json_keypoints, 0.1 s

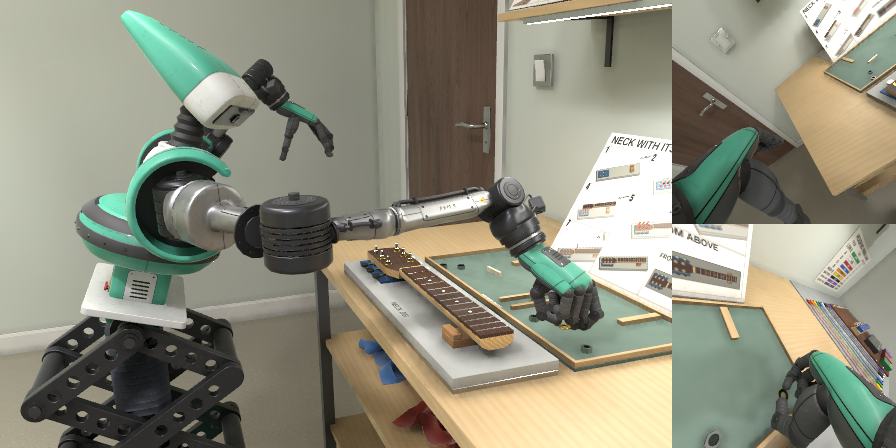R 634 -511 27, 0 0 -100, 57 -82 1, 4, tips 18 32 107, 18 59 108, 6 44 66, -10 40 59, -21 40 53. L 403 230 224, 0 0 -100, -100 0 0, 96, tips 15 12 123, 21 -106 124, 4 -106 125, -13 -107 122, -28 -104 102. Base. Camera 88 -1277 432, 24 94 -25, 97 -26 -5
{"right": {"points": [633.2, -510.2, 146.5, 626.9, -500.8, 26.4, 640.8, -520.7, 26.6], "thumb": [18.2, 32.2, 106.7], "index": [18.4, 59.3, 108.2], "middle": [6.2, 43.6, 65.6], "ring": [-9.7, 40.4, 58.9], "little": [-21.4, 40.5, 53.1]}, "left": {"points": [403.2, 229.7, 343.5, 345.2, 229.9, 223.5, 461.2, 230.1, 223.5], "thumb": [15.1, 12.0, 123.1], "index": [21.1, -105.7, 124.2], "middle": [4.0, -106.2, 125.3], "ring": [-12.5, -106.9, 121.5], "little": [-28.1, -104.4, 102.2]}, "base": [0.0, 0.0, 0.000]}

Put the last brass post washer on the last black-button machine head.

{"right": {"points": [624.8, -489.3, 188.0, 619.5, -481.8, 68.0, 631.2, -498.0, 68.1], "thumb": [17.9, 35.4, 104.5], "index": [19.3, 53.9, 105.6], "middle": [6.2, 44.6, 64.6], "ring": [-9.7, 40.8, 58.7], "little": [-21.4, 41.5, 52.1]}, "left": {"points": [403.0, 229.8, 344.2, 345.1, 230.1, 224.2, 461.1, 230.3, 224.2]}, "base": [0.1, 0.0, 0.000]}
